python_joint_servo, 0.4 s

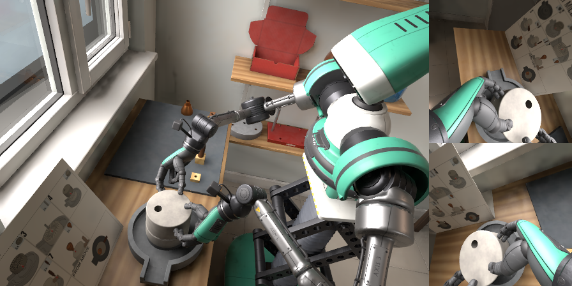R joints 50 18 -54 97 43 -71 107, 515 100 150, -8 82 -57, 77 -31 -55, 54, tips 15 7 125, 23 76 125, 7 75 124, -10 40 66, -21 39 59. L joints 32 66 -45 135 29 -79 167, 463 202 151, 64 -52 -57, -18 -82 55, 54, tips 15 -7 124, 23 -76 125, 7 -75 124, -10 -40 66, -21 -39 59. Torso joints 289. Base. Camera 454 682 849, -6 -76 -64, -99 -5 14
right.servo_j([0.877, 0.321, -0.939, 1.686, 0.753, -1.233, 1.875])
right.gripper.move(0.054)
right.move_thumb(0.015, 0.007, 0.125)
right.move_index(0.023, 0.076, 0.125)
right.move_middle(0.007, 0.075, 0.124)
right.move_ring(-0.010, 0.040, 0.066)
right.move_little(-0.021, 0.039, 0.059)
left.servo_j([0.553, 1.156, -0.785, 2.364, 0.506, -1.373, 2.911])
left.gripper.move(0.054)
left.move_thumb(0.015, -0.007, 0.124)
left.move_index(0.023, -0.076, 0.125)
left.move_middle(0.007, -0.075, 0.124)
left.move_ring(-0.010, -0.040, 0.066)
left.move_little(-0.021, -0.039, 0.059)
torso.move(0.289)
base.move(0.000, 0.000, 0.000)

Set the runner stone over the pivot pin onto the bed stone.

right.servo_j([0.874, 0.338, -0.920, 1.682, 0.791, -1.216, 1.834])
right.gripper.move(0.056)
right.move_thumb(0.015, 0.007, 0.124)
right.move_index(0.023, 0.078, 0.125)
right.move_middle(0.006, 0.084, 0.125)
left.servo_j([0.528, 1.215, -0.765, 2.382, 0.529, -1.307, 2.914])
left.gripper.move(0.056)
left.move_thumb(0.015, -0.006, 0.124)
left.move_index(0.023, -0.079, 0.125)
left.move_middle(0.006, -0.080, 0.124)
left.move_little(-0.021, -0.039, 0.060)
